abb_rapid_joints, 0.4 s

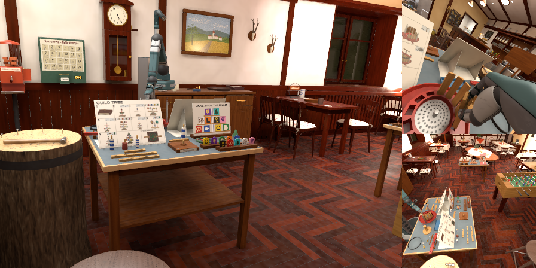R joints 88 37 126 -32 13, 99 -530 950, 15 -21 -97, -16 -97 19, 12, tips 15 27 124, 15 63 125, 6 45 62. Torso joints 724. Base. Camera 790 -2731 1311, -12 96 -25, 99 14 5
MoveAbsJ [88.3,37.1,125.9,-32.0,13.5], vmax, fine, tool0;
g_MoveTo 12.2;
Set_thumb [15.0,26.8,123.9];
Set_index [15.2,63.2,125.3];
Set_middle [6.4,44.8,62.1];
Set_torso [723.9];
Set_base [0.0,0.0,0.0];

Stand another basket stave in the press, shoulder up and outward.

MoveAbsJ [88.7,39.9,124.6,-33.9,13.6], vmax, fine, tool0;
g_MoveTo 0.0;
Set_thumb [15.3,34.7,122.0];
Set_index [16.2,54.9,123.0];
Set_middle [6.4,44.8,62.0];
